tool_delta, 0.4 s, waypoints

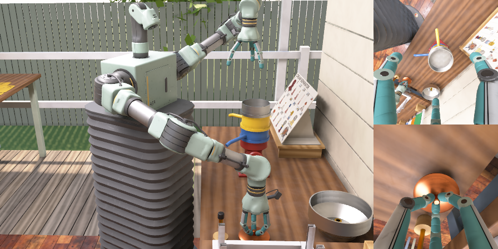R 219 815 1096, 1 100 0, -10 0 -100, 9, tips 0 -11 146, 12 7 146, -11 6 146. L 255 352 1634, -1 100 0, 41 0 91, 142, tips 0 82 147, 70 -40 147, -71 -41 147. Base. Camera 861, 0 36 93, 100 1 0

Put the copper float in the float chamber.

R501500333500500500491t500510495i487493493m514492492 L500500500t500500500i500500500m500500500 B500500500
